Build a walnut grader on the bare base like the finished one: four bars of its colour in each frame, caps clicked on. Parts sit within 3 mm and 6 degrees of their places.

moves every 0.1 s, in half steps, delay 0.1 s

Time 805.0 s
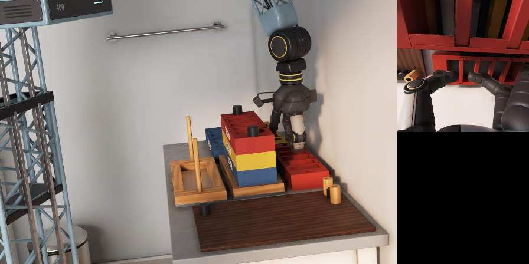C514 R550617643499600507490493599051t500464672i530615665m500538675r470615665e507446671

Rt500443511i500472516m500555510r500473516
Rt500458501i500481510m500537501r500479511
Rt500477496m500519497
Rt500488496m500511497
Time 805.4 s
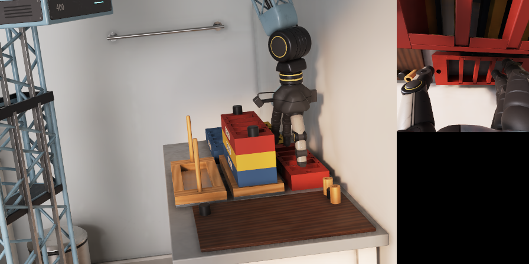C514 R550617643499600507490493599146t500414678i530592678m500583680r470592678e507446671

Rr500499500
R500498500t500498499i500497500m500500499r500498500
R500484500t500503499i500494500m500494500r500495500
R500462500t500507500i500492500m500490500r500492500
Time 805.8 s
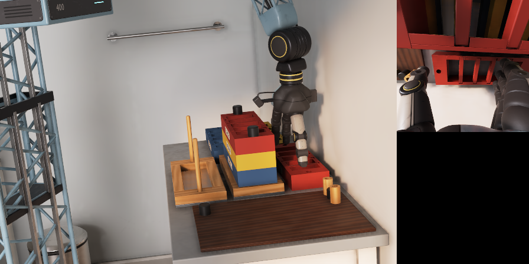C514 R550616643499600507490493599152t500411676i530587678m500586678r470588678e507446671

R498428501t500509500i500491500m500490500r500490500
R495400503500502500500t500510500i500490500m500490500r500490500e472416520
R488378508500506500500t500509500i500490500m500490500r500490500e462398527
R477372518498512501500t500507499i500490499m500490499r500490499e454392538
